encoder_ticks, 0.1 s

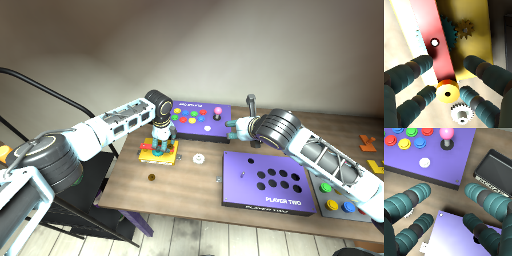R joints 17 49 -30 132 25 -81 136, 492 -210 218, 65 4 -76, 6 -100 0, 33, tips 19 -25 131, 19 24 131, -19 24 131, -19 -24 131. L joints 68 7 -85 53 70 -79 -161, 548 44 81, -1 1 -100, 88 -48 -1, 29, tips 18 23 131, 19 -23 131, -19 -20 130, -19 20 130. Torso joints 786. Base. Head -7 50. Camera 130 -11 681, 63 -8 -77, -12 -99 0
2237,2608,1709,3549,2330,1126,3596,33,19,-25,131,19,24,131,-19,24,131,-19,-24,131,2817,2130,1085,2656,2850,1148,212,29,18,23,131,19,-23,131,-19,-20,130,-19,20,130,786,0,0,2048,1970,2621

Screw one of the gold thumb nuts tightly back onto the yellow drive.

2237,2608,1709,3549,2330,1125,3596,33,19,-25,131,19,24,131,-19,24,132,-19,-24,131,2819,2133,1081,2659,2854,1156,150,32,18,24,131,19,-24,131,-19,-20,129,-19,20,129,786,0,0,2048,1970,2621
